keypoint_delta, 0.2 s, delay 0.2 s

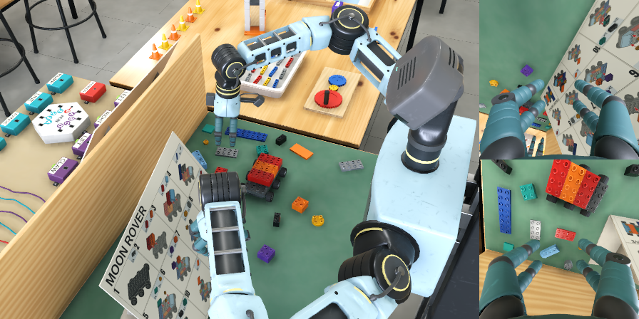R -61 919 1025, -7 100 0, -5 0 -100, 55, tips 18 -36 131, 19 36 131, -19 35 131, -19 -36 131. L -67 880 647, -6 97 25, -97 0 -25, 43, tips 19 30 131, 19 -29 131, -19 -30 131, -19 30 131. Base. Camera 1973, -2 71 71, 100 3 0

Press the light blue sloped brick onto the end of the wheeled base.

R490510504509501505492500497t500500501i500500500m500500500r500500500 L500500502496500498505500500t500500500i500500500m500501500r500500500 B500500500
